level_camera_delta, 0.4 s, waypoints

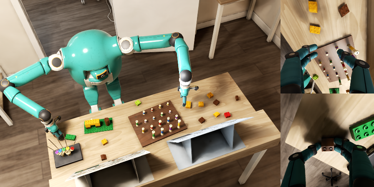R -652 1586 898, -1 100 0, 84 1 -55, 32, tips 0 -25 145, 12 25 146, -12 25 146. L 187 1453 1048, 0 100 0, -4 0 -100, 52, tips 0 35 146, 12 -34 147, -12 -34 146. Base. Camera 2362, -5 79 61, 100 6 0

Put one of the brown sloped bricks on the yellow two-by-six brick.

R500500500500500500481t500512497i500492499m500491499 L500500500500500500501t500500500i500499500m500500500 B500500500
